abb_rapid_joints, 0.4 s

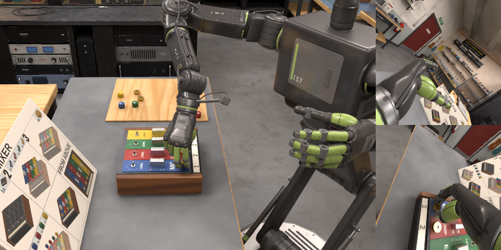R joints 102 44 -118 116 60 -41 52, 460 -103 90, -3 1 -100, 81 59 -2, 15, tips 12 32 124, 25 60 125, 7 64 125, -10 40 61, -21 40 55. L joints 21 28 19 138 43 -61 92, 469 256 419, 63 -77 9, -76 -64 -13, 96, tips 15 12 123, 21 -106 124, 4 -106 125, -13 -107 122, -28 -104 102. Torso joints 457. Base. Camera 951 599 782, -48 -68 -55, -82 57 2
T_ROB_R: MoveAbsJ [101.6,44.3,-117.8,116.4,59.7,-41.0,52.3], vmax, fine, tool0;
T_ROB_R: g_MoveTo 15.3;
T_ROB_R: Set_thumb [12.3,31.8,123.9];
T_ROB_R: Set_index [24.9,60.3,125.2];
T_ROB_R: Set_middle [6.6,64.0,124.6];
T_ROB_R: Set_ring [-9.6,40.0,60.8];
T_ROB_R: Set_little [-21.0,39.8,55.0];
T_ROB_L: MoveAbsJ [21.3,27.7,19.2,137.8,43.0,-61.2,91.7], vmax, fine, tool0;
T_ROB_L: g_MoveTo 96.0;
T_ROB_L: Set_thumb [15.0,12.0,123.1];
T_ROB_L: Set_index [21.1,-105.6,124.2];
T_ROB_L: Set_middle [4.0,-106.2,125.3];
T_ROB_L: Set_ring [-12.6,-106.9,121.5];
T_ROB_L: Set_little [-28.1,-104.4,102.2];
Set_torso [457.0];
Set_base [0.0,0.0,0.0];

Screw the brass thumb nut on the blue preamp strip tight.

T_ROB_R: MoveAbsJ [97.1,38.0,-111.8,120.5,47.4,-68.6,92.1], vmax, fine, tool0;
T_ROB_R: g_MoveTo 0.3;
T_ROB_R: Set_thumb [19.6,58.2,112.6];
T_ROB_R: Set_index [21.7,46.7,120.3];
T_ROB_R: Set_middle [5.7,50.5,118.8];
T_ROB_R: Set_ring [-9.6,40.9,56.9];
T_ROB_R: Set_little [-21.2,40.6,52.3];
T_ROB_L: MoveAbsJ [21.6,27.8,19.0,137.8,42.9,-61.4,91.8], vmax, fine, tool0;
Set_torso [455.7];
Set_base [0.1,0.0,0.0];
